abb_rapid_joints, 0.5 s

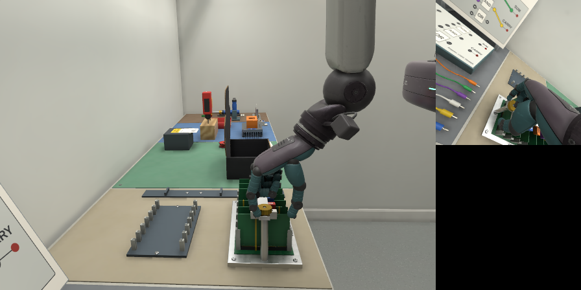R joints -26 53 1 130 23 -40 0, 407 141 122, 0 0 -100, 100 5 0, 28, tips 15 17 124, 15 76 126, 6 43 74, -10 41 66, -21 39 59. Torso joints 906. Base. Camera 410 644 385, 18 -95 -27, -98 -17 -3
MoveAbsJ [-25.5,53.2,1.3,129.8,23.0,-40.2,0.5], vmax, fine, tool0;
g_MoveTo 28.2;
Set_thumb [15.3,16.7,124.2];
Set_index [14.9,76.3,125.6];
Set_middle [6.4,43.4,73.8];
Set_ring [-9.7,40.6,66.0];
Set_little [-21.1,38.6,59.3];
Set_torso [906.2];
Set_base [0.0,0.0,0.0];

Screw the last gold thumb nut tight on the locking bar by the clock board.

MoveAbsJ [-11.6,53.2,2.1,128.3,-8.3,-38.5,-2.8], vmax, fine, tool0;
g_MoveTo 20.6;
Set_thumb [15.3,22.2,124.3];
Set_index [14.9,72.0,125.6];
Set_middle [6.4,43.4,73.9];
Set_little [-20.9,38.7,59.2];
Set_base [0.1,0.1,0.0];
